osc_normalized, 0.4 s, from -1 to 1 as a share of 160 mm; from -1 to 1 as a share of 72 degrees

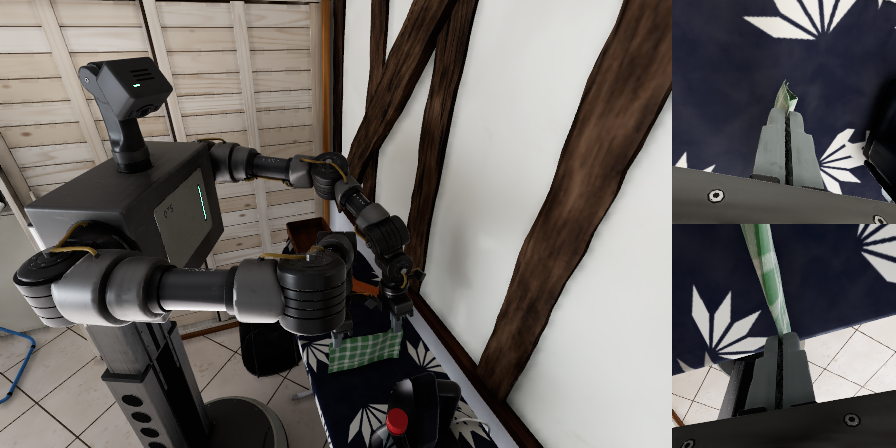R 479 -58 1053, 1 -5 -100, 35 -94 5, 2. L 637 2 1052, 13 -10 -99, 34 -93 13, 2. Base. Camera 504 -624 1760, -5 85 -53, 100 6 1

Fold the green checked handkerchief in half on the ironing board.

[-0.105, 0.269, -0.181, -0.029, -0.018, -0.001, 1.00, -0.095, 0.274, -0.177, 0.000, 0.049, 0.000, 1.00, 0.000, 0.000, 0.000]
